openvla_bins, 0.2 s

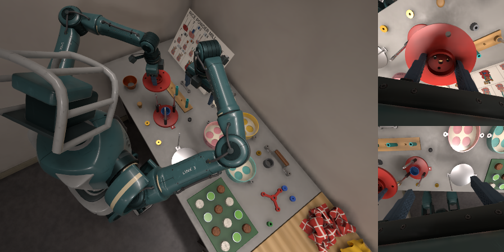R 39 -133 776, -9 43 90, 73 65 -23, 110. L -159 -231 949, -4 43 90, 8 -90 43, 55. Base. Camera 1020, 9 -43 -90

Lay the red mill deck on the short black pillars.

128 128 128 128 128 128 255 147 152 108 124 147 164 105 128 128 128
